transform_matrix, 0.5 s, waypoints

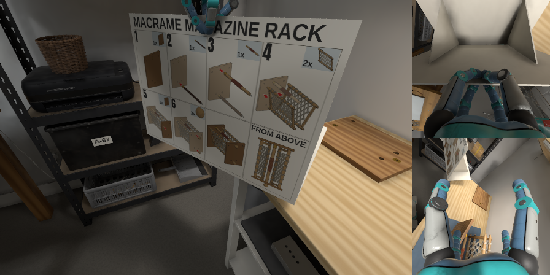R 332 -309 479, 60 65 -46, 74 -67 3, 126, tips 0 -73 123, 72 0 123, 0 72 123, -72 0 123. L 461 266 339, -5 1 -100, 68 -74 -4, 2, tips 0 8 121, 8 0 122, 0 -7 122, -7 0 122. Base. Head 35 35. Camera 148 51 380, 67 47 -57, 57 -82 0
right matrix: 0.290 0.744 0.601 0.332 0.358 -0.667 0.653 -0.309 0.888 0.026 -0.460 0.479; gripper: 0.126; thumb: 0.000 -0.073 0.123; index: 0.072 0.000 0.123; middle: 0.000 0.072 0.123; ring: -0.072 0.000 0.123
left matrix: 0.736 0.675 -0.051 0.461 0.676 -0.737 0.010 0.266 -0.031 -0.042 -0.999 0.339; gripper: 0.002; thumb: 0.000 0.008 0.121; index: 0.008 0.000 0.122; middle: 0.000 -0.007 0.122; ring: -0.007 0.000 0.122
base: 0.000 0.000 0.000
head: 0.610 0.610

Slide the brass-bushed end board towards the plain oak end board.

right matrix: 0.289 0.744 0.602 0.332 0.358 -0.667 0.653 -0.309 0.888 0.026 -0.459 0.480
left matrix: 0.736 0.675 -0.049 0.461 0.676 -0.736 0.009 0.266 -0.030 -0.040 -0.999 0.340; gripper: 0.000; thumb: 0.000 -0.007 0.111; index: -0.020 -0.005 0.100; middle: 0.000 0.020 0.100; ring: 0.020 -0.005 0.100
base: 0.011 -0.010 0.306
